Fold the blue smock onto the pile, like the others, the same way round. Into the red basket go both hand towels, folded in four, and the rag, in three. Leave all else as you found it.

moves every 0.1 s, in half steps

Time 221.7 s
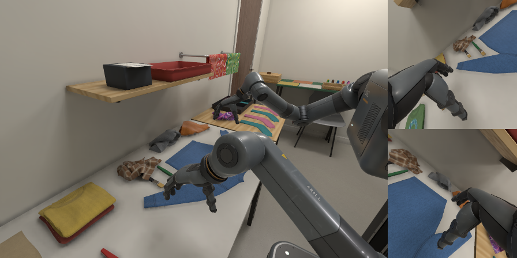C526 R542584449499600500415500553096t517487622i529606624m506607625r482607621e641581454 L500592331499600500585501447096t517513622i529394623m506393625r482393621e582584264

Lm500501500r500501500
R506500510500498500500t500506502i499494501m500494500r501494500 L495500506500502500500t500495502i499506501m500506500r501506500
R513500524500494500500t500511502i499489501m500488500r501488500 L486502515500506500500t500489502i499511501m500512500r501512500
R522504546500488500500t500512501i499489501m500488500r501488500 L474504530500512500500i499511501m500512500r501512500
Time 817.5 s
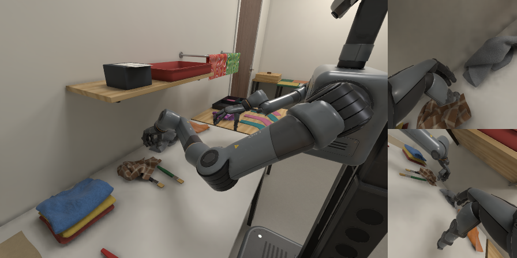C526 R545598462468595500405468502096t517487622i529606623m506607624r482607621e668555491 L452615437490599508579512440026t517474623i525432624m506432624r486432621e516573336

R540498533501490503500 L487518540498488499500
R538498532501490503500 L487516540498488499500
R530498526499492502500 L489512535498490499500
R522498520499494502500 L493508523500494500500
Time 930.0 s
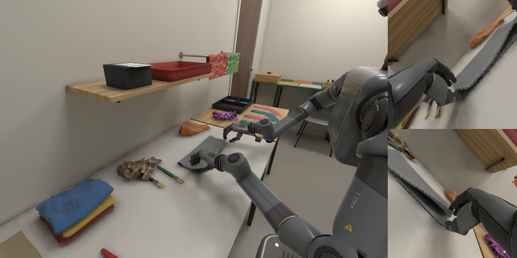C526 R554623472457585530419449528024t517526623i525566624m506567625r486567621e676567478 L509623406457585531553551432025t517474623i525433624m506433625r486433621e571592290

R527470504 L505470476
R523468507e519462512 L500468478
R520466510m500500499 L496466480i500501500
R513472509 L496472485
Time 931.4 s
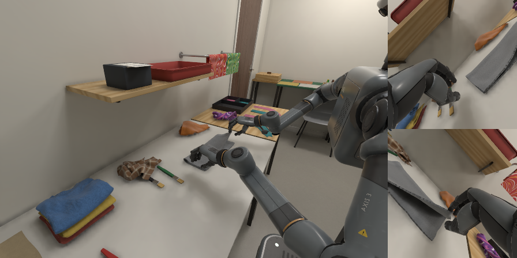C526 R560614474457585530419449528025t517526623i525567625m506568625r486567621e681557480 L509614400457585531553551432024t517474624i525433624m506433625r486433621e569587283

R508508502492500494500
R513516502486500488500
R514522503481502484500m500499499
R514524503479502483500
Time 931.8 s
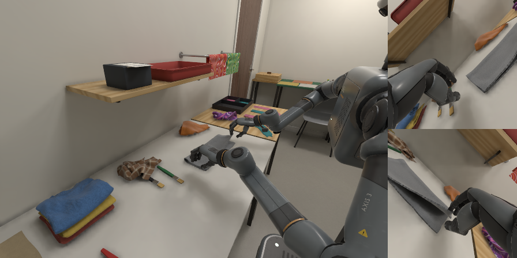C526 R563618475466592520415461534024t517526623i525567625m506567624r486567621e682554481 L509614400457585531553551432024t517474624i525433624m506433625r486433621e569587283

R513524502482502482500
R510526498484502483500
R509528495486502484500
R508530497488502483500
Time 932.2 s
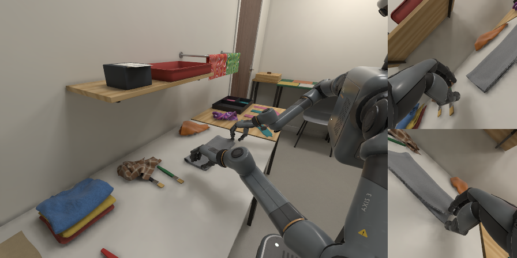C526 R565624474478597510411476539024t517526623i525567625m506567624r486567621e680552483 L509614400457585531553551432024t517474624i525433624m506433625r486433621e569587283

R506528496491502482500m500500501
R504522496494502486500
R502516496496500489500
R501508498
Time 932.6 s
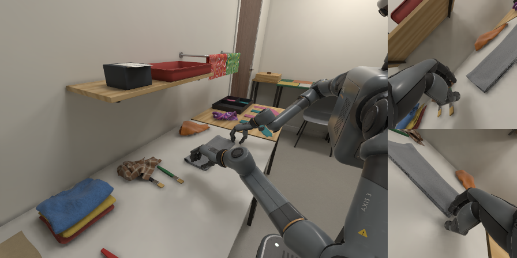C526 R566629473487599506410486540024t517526623i525567625m506567625r486567621e677552484 L509614400457585531553551432024t517474624i525433624m506433625r486433621e569587283

hold
hold
hold
Rm500511500r499513501
Rm500512500r499515502
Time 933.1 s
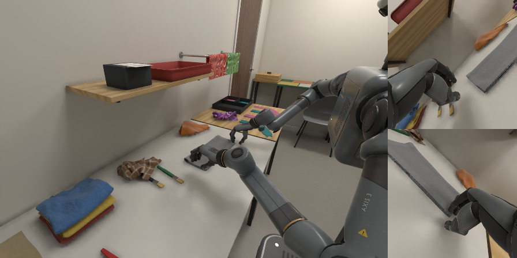C526 R567629473487599506410486540027t517526623i525567625m506572625r485574621e676552484 L509614400457585531553551432024t517474624i525433624m506433625r486433621e569587283

Rm500512500r499515501
Rm500513500r499514499
Rm500513500
Rm500511499
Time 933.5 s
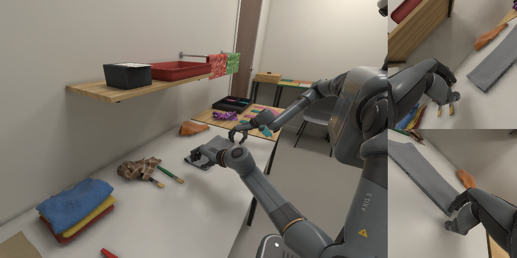C526 R567629473487599506410486540035t517526623i525567625m506588625r484590621e676552484 L509614400457585531553551432024t517474624i525433624m506433625r486433621e569587283

hold
Rm500502500
hold
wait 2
R499484502t500487500i501513500m500489500r501490500e497482505 L493494496501502498500
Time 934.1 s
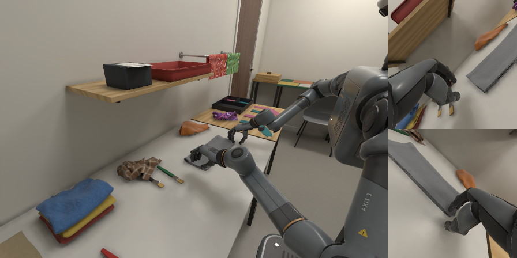C526 R567629473487599506410486540037t517526623i525567625m506591625r483591621e676552484 L509614400457585531553551432024t517474624i525433624m506433625r486433621e569587283

R497466501t500486500i501514500m500490500 L486490493500504496500
R492454498499494497500 L478484487499506493500
R487452494499488497500 L470480483499506493500
R478458489500480496500 L467478481499506493500
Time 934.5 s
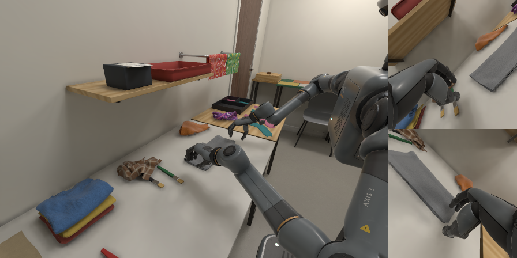C526 R565619472488599505407487535052t517513623i527581625m506582625r484581621e676545485 L504610397463587532552548430024t517474624i525433624m506433625r486433621e563581280

R473470482500472496500 L467476481500508491500e458442477
R467478477499468493500 L467478481498508490500
R460480472499468493500 L469480482498508490500
R455482464499468493500 L469480480500508491500
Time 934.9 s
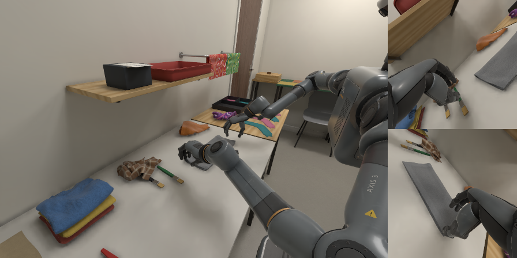C526 R557614467492600502401492512052t517512623i527581625m506582625r484581621e669541488 L497606393471590533551544426024t517474624i525433624m506433625r486433621e555568275

R452484461498468495500 L468480480500508491500
R450486457500468496500 L468480480497508492500
R448490456501468494500 L468480480497508492500
R447492454499468493500e426492501 L469480480496508494500
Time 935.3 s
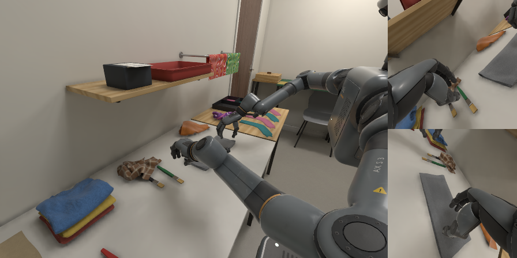C526 R546612457497600501401497488052t517512623i527581625m506582625r484581621e656541489 L491602389478592534549540423024t517474624i525433624m506433625r486433621e549555273

R449494455498468495500e429488499 L469480480496508496500
R451496456500468496500 L469480480495506497500
R451500458501470494500 L470482479495506497500
R451502456503470495500 L470482479495508497500
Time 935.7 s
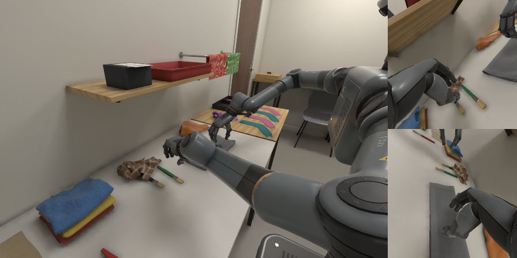C526 R535611447501600501406501465052t517512623i527581625m506582625r484581621e641539488 L484598384482593531546536419024t517474624i525433624m506433625r486433621e545541273

R449504455502468496500 L469482478495508497500
R450508453503468495500 L468482480495506497500
R450512453503468495500 L469482478495506497500
R449518450504468497500 L469482478493506496500
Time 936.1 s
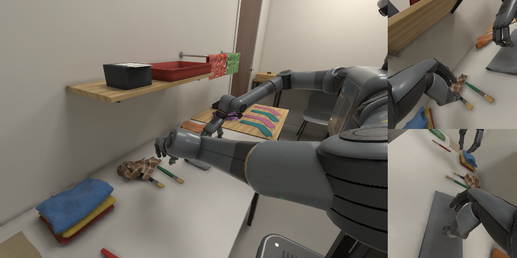C526 R524613437505600503418506444052t517512623i527581625m506582625r484581621e624540482 L477594379485595528542532415024t517474624i525433624m506433625r486433621e542528276

R449520450504468497500 L469482476493506496500
R447522449504470496500 L472482480495508497500
R449522450504470496500 L474482480496508496500e496484509
R459518457502476496500 L479486483496506496500e493492510
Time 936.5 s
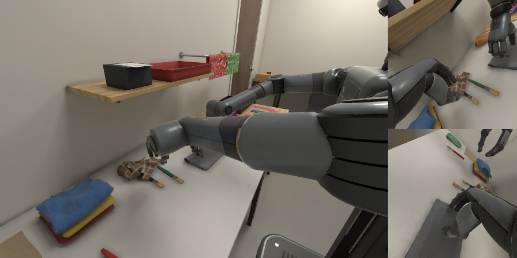C526 R514618426507600507433510427052t517512623i527581625m506582625r484581621e608545471 L471590375489596525539527412024t517474624i525433624m506433625r486433621e541521278

R470514470501484498500 L484490488496504498500
R487508485500492500500 L494494495
R497502496
hold
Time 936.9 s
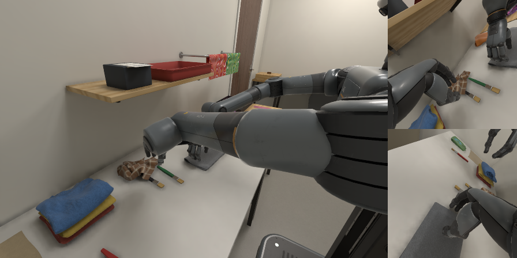C526 R511619423507599507437510423052t517512623i527581625m506582625r484581621e603547466 L470590374490596524538526411024t517474624i525433624m506433625r486433621e540521279

hold
R497504496500498500500
R493506492
R491512487500496500500
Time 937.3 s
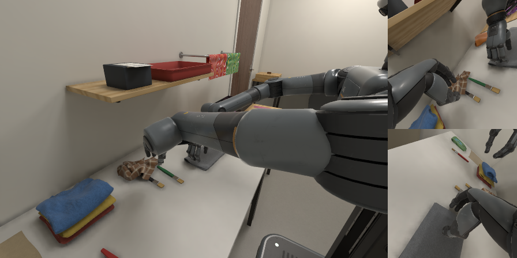C526 R510620422507599508438510423052t517512623i527581625m506582625r484581621e602547465 L470590374490596524538526411024t517474624i525433624m506433625r486433621e540521279

R489516486502496501500
R491520487502496501500
R493520488500494500500
R495524491
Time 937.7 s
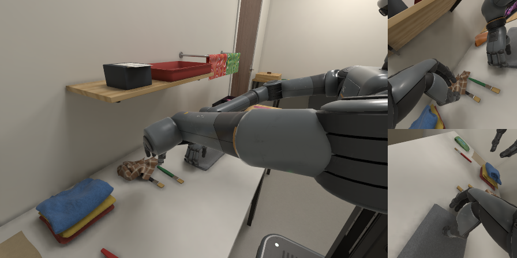C526 R508625419507599508441511420052t517512623i527581625m506582625r484581621e600550461 L470590374490596524538526411024t517474624i525433624m506433625r486433621e540521279

R496524494
R498520499
R498514499
R500508500
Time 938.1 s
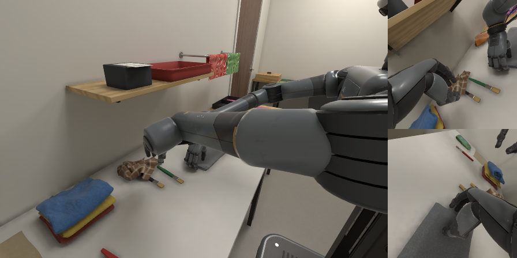C526 R507629419507599508441511420052t517512623i527581625m506582625r484581621e599552458 L470590374490596524538526411024t517474624i525433624m506433625r486433621e540521279

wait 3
R500502500
R500504500
hold
R502504501
R502506501
hold
Rt500501500
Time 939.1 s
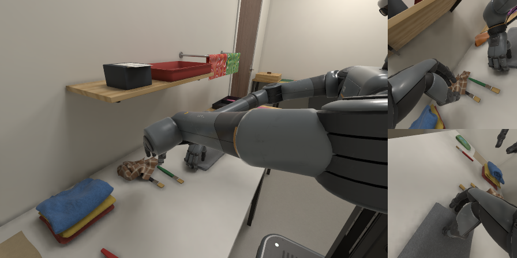C526 R507629419506600508441510420052t517512623i527581624m506581624r484581621e599553458 L470590374490596524538526411024t517474624i525433624m506433625r486433621e540521279

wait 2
R502506501500500500500t500506500i500495500m500495500r500495500
R502506501497500501500t500505500
R503508504496500503500t500505500m500495500r500495500
R503506504496498503500t500504500i500495500m500495500r500495500
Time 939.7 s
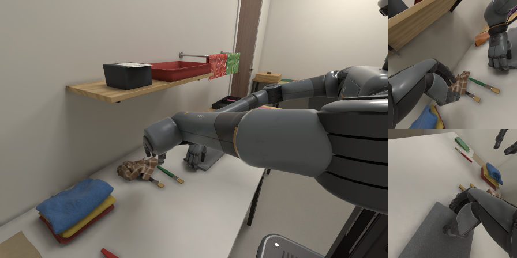C526 R507630419504600506440507420044t517516623i526577624m506576624r485576621e600553459 L470590374490596524538526411024t517474624i525433624m506433625r486433621e540521279

R503506504496498503500t500504500m500495500r500495500
Rt500504500i500496500m500495500r500495500
R500508500t500504500i500496500m500495500r500495500
Rt500505500i500496500m500495500r500495500
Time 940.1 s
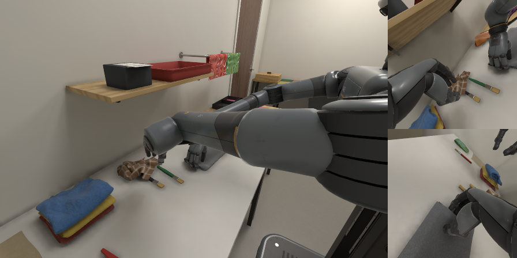C526 R508630419503600505441506420037t517517624i526572624m506570625r485570621e600554459 L470589374490596524538526411024t517474624i525433624m506433625r486433621e540521279

R500506500i500496500m500495500r500495500
Rt500501500i500496500m500495500r500495500
Ri500496500m500495500r500495500
Ri500496500m500495500r500495500
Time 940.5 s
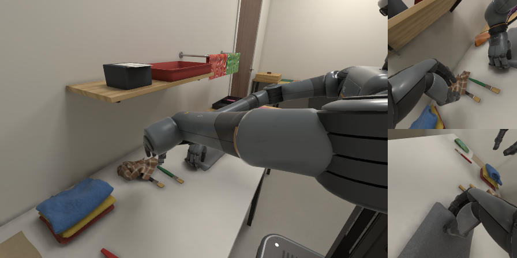C526 R507630419504600505441506420032t517517624i525567625m506564625r486564621e600554459 L470590374490596524538526411024t517474624i525433624m506433625r486433621e540521279

Ri500496500m500495500r500495500
Ri500496500m500495500r500495500
Rt500501500i500496500m500494500r500495500
Ri500495500m500494500r500495500
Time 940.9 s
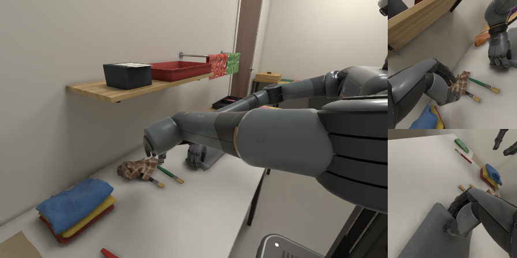C526 R507630419504600505441506420027t517517624i525562625m506558625r486558621e600554459 L470590374490596524538526411024t517474624i525433624m506433625r486433621e540521279

Ri500495500m500494500r500495500
Ri500495500m500494500r500495500
Ri500495500m500494499r500495500
Ri500495500m500494499r500494500
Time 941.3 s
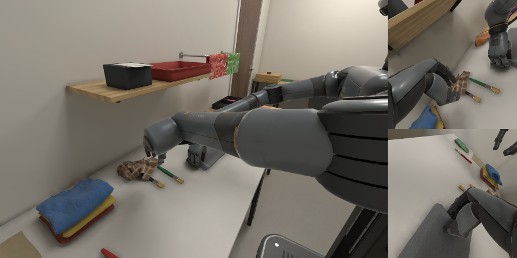C526 R507630419504600505441506420020t517517624i524556625m506551625r487552621e600554459 L470590374490596524538526411024t517474624i525433624m506433625r486433621e540521279

Ri499495500
Ri499494500m500497500
Ri499494499
Rt500507500i500497499r500499500
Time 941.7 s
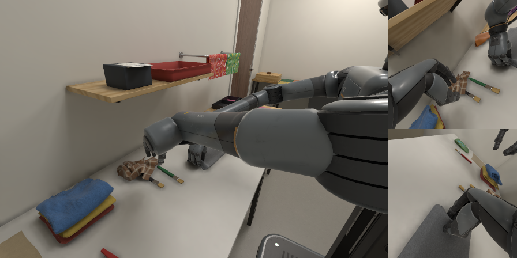C526 R507630419504600505441506420016t517517624i524550625m506548625r487548621e600554459 L470590374490596524538526411024t517474624i525433624m506433625r486433621e540521279

R502508501t501523496i499491496m500495497
Rt503539488i499483492m500490494
Rt505546481i498478488m500488492
Ri498479489m500489493
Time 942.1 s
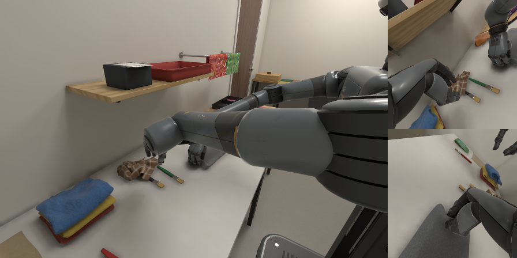C526 R508630419503600505441506420003t517526623i523546623m506546624r487548621e600554459 L470589374489596524538526411024t517474624i525433624m506433625r486433621e540521279

Rt505541482
Rt505542481i498478487
hold
Rt506543480
R500506500
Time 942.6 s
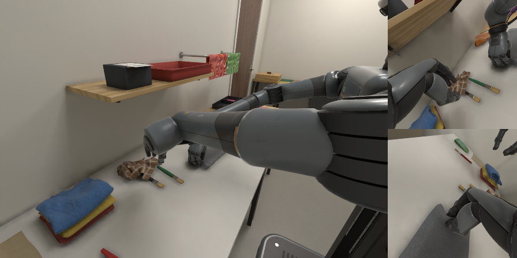C526 R508629419503600505441506420002t517528623i523546624m506547624r487548621e600554459 L470589374490596524538526411024t517474624i525433624m506433625r486433621e540521279

R502500501i498478487
R504490504497500501500
R507476508
R511464514496500503500
